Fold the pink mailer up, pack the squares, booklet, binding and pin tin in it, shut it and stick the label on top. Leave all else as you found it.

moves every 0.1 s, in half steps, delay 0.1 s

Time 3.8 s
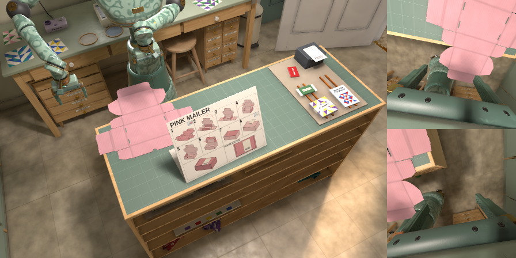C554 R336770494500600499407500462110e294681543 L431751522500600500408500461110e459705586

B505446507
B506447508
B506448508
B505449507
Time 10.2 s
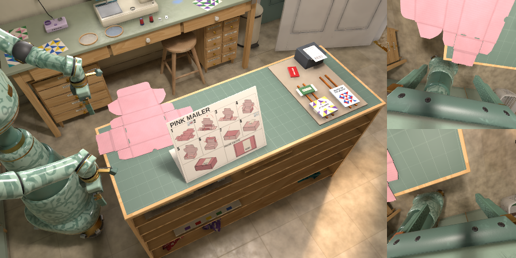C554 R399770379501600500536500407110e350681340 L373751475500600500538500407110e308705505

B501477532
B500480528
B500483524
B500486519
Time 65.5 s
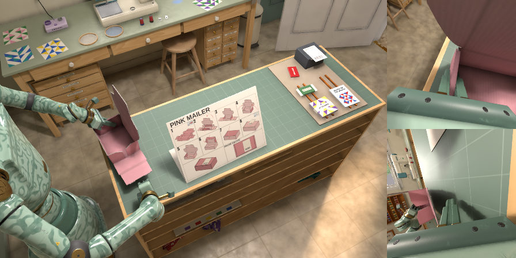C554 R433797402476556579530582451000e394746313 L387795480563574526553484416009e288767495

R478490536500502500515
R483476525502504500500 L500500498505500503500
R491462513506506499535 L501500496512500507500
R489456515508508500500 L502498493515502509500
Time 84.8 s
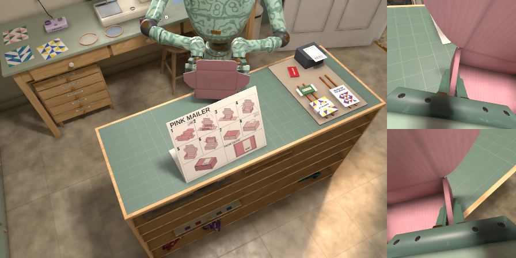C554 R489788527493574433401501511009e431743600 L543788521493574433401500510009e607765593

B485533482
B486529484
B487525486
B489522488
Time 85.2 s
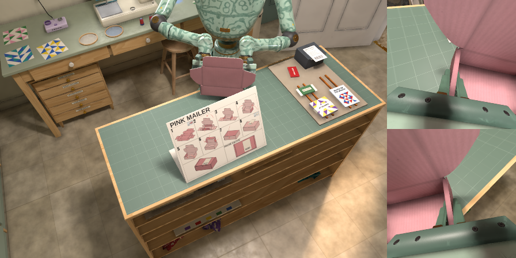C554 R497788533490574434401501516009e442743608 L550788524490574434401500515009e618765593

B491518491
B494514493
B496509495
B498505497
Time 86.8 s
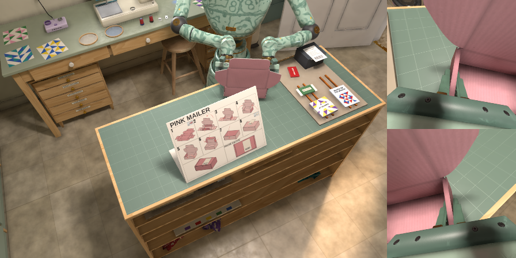C554 R526793531493574434401501511009e468747604 L580793526493574433400499510009e645759601

R508514500500498500513 L509516502500498498513
R502506501 L502508501
hold
R498500500
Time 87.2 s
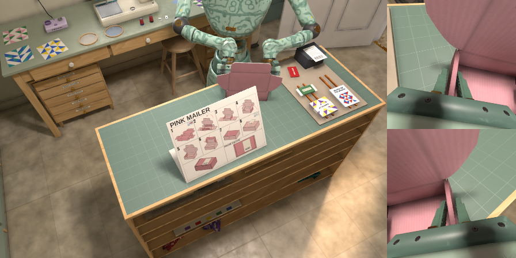C554 R527796531494574434400501510022e470747604 L581796526494574433400500509022e645760602

R498494500500500498514 L498494500500500500514
R498474507 L499474504
R493450514500498500509 L500450510502500500509e507486488
R488432526506498501500 L511430520508500500500
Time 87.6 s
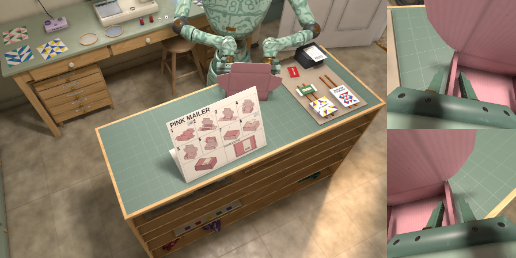C554 R527790532495574433400501509045e467746605 L581790527494574433400500509045e646759601

R483428531515500501500e473474492 L521426528514500499500
R487452524 L517452520512502497500
L508482506
R499500502502500500500
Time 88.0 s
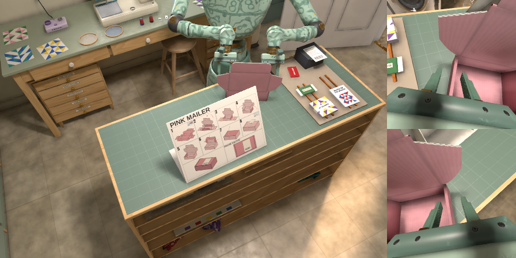C554 R524780537495578438400501509045e463743604 L584780531494579439400500510045e648755598

L500500500
R500498500
R500498500
hold
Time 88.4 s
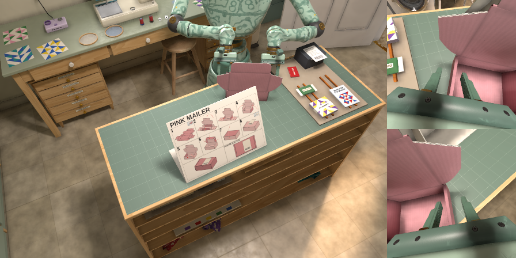C554 R524780537495579439400501509045e463743603 L584780531494579439400500510045e648755598

R487496507500496500500 L518498500500498500505
R466490521498488499500 L552496495500496500500
R450486531495484497500 L581496493500494500510
R443484535495484497500 L593496492500492500500
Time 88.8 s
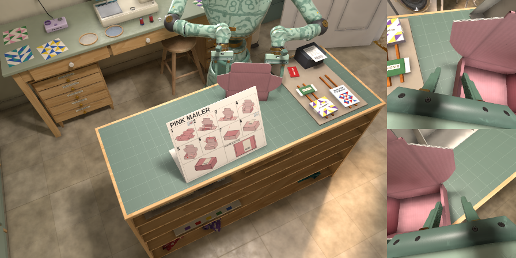C554 R518779540500578437400502502045e454742607 L594780530496579439400500507060e656750601

R443484535496484499500 L593500477505490497500
R443482537496484501500 L587506452516486488500
R443482537496484501500 L581510435524484482517
R445482534496486501500e433474547 L577510429529482485500
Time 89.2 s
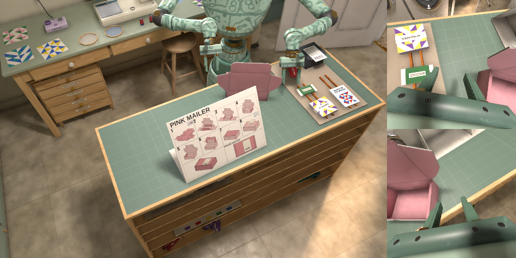C554 R506775548508575435401502490045e438740618 L612781521507584447400507498077e661742599

R457486527496490501500 L576506434531480490515
L575504436530478495500
R497498503 L572502441529478501515
L571502445531476507500
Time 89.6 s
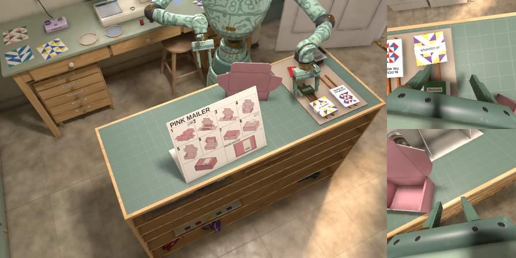C554 R500773551511574434401501485045e432737623 L629782507516594469402512485107e653741588

L569498452530474511503
L563496462526472514500
L559496471525468519500
L554496478524464523500
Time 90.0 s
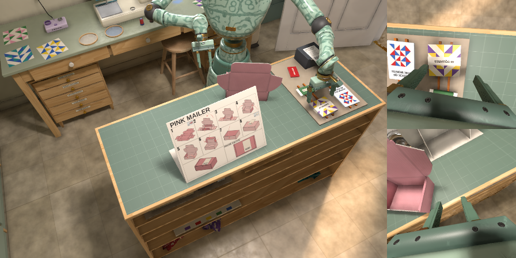C554 R500773551511574434401501485045e432737622 L643782499508599492406505466110e643734575

L538494489517470518500
hold
L502498500500496500500
hold
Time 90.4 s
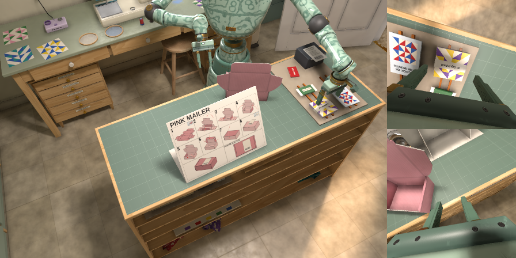C554 R500773551511574434401501485045e432737622 L648782497500600500411500454110e638728569

hold
L503526503500494500500
L505552505500490500500
L503564503
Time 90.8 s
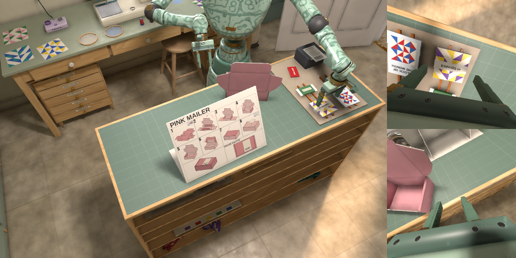C554 R500773551511574434401501485045e432737622 L649787498500600500413500450110e637729569

L500558502500498498500
L500546502
L500532500
L500520500
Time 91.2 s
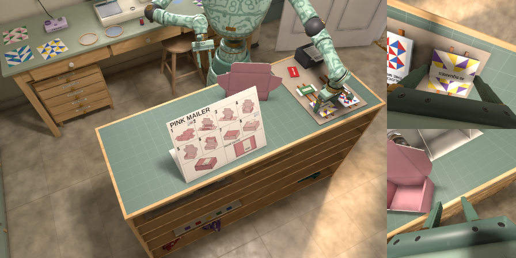C554 R500773551511574434401501485045e432737622 L649798498500600500414500450110e633730567

L500510500
hold
L500500500
hold
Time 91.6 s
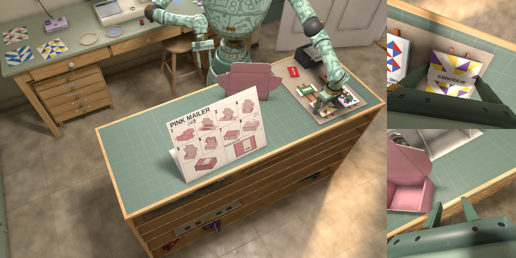C554 R500773551511574434401501485045e432737622 L649799498501600500414501450110e632730567

L500500500500500500496
hold
L500498502
L500498502500500500496
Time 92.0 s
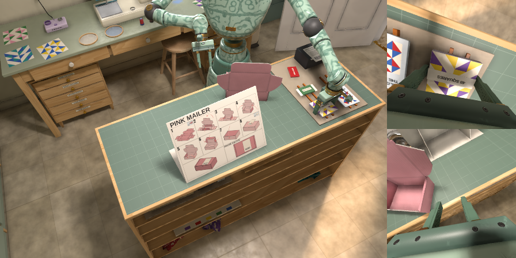C554 R500773551511574434401501485045e432737622 L649799498501600500414501450106e631730567

hold
L500498500500500500496
hold
L500498500500500500496
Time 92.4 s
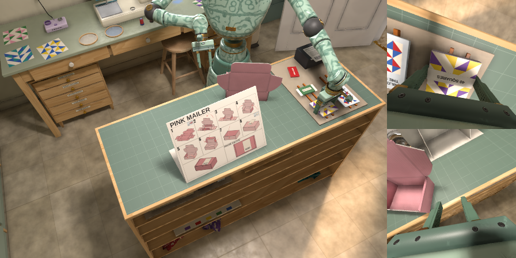C554 R500773551511574434401501485045e432737622 L649799498501600500414501450100e631729567

hold
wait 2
L500498502500500500506
hold
hold
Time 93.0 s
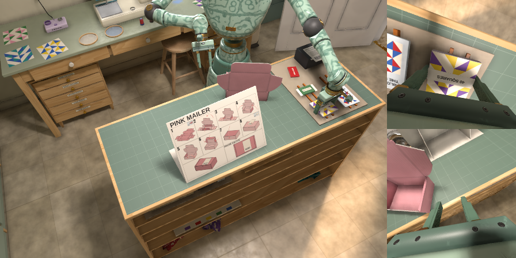C554 R500773551511574434401501485045e432737622 L649799498501600500414501450099e631729567

hold
L498488500
L498474500
L500456502
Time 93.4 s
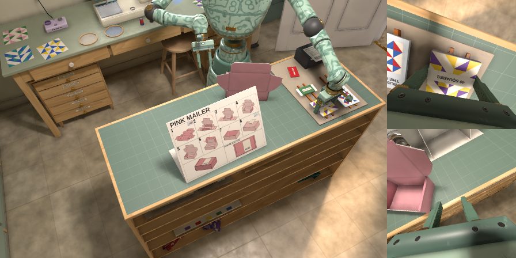C554 R500773551511574434401501485045e432737622 L649798498501600500414501450099e633730568

L499444504500502500500
L484456518502518500500
L465478535504534499500
L454492548506540499500
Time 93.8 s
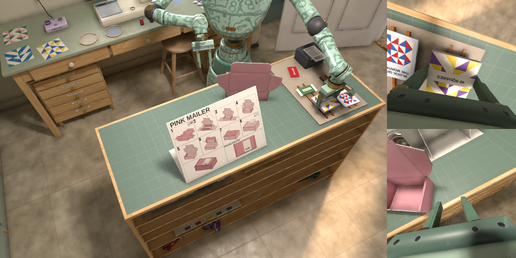C554 R500773551511574434401501485045e432737622 L646789500501600500410501457099e640734573

L452492555508540498500
L447492560508540500500e533518535
L442490566508538500500
L439490571509536502500
